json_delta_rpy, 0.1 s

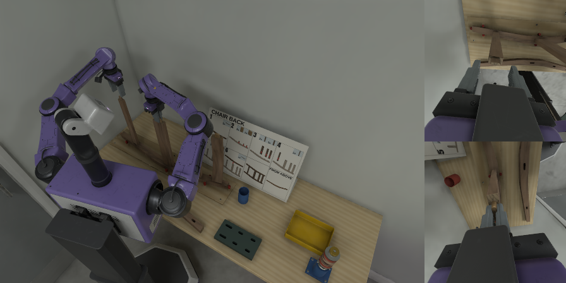R 523 33 422, 1 0 -100, -96 26 -1, 9. L 624 296 458, 0 0 -100, -39 -92 0, 58. Base. Camera -341 -524 1381, 62 20 -76, 28 -96 -3

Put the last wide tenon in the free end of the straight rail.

{"right": {"position": {"x": 0.3, "y": 0.1, "z": -1.3}, "grip": 0.00}}
